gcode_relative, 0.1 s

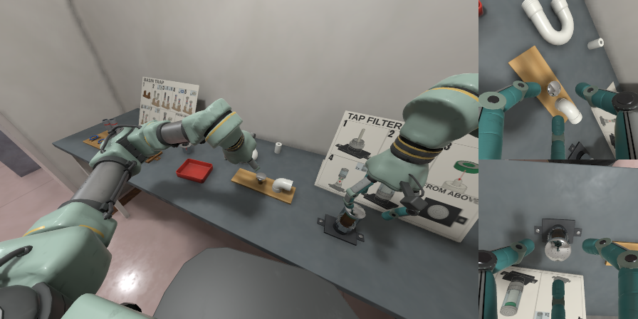R 414 -223 169, 0 0 -100, 62 79 0, 69, tips 0 -43 147, 37 21 146, -37 21 146. L 509 98 169, 60 -15 -79, 76 -20 61, 51, tips 0 33 147, 29 -17 146, -29 -17 146. Base. Head 15 40. Camera 107 21 502, 74 20 -64, 26 -97 0

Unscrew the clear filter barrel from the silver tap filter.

T1 G91 G1 X2.9 Y-0.2 Z-7.3 A0.1 B0.0 C2.5 S70.2
T2 G91 G1 X0.3 Y0.4 Z-0.2 A0.0 B0.0 C0.0 S51.5
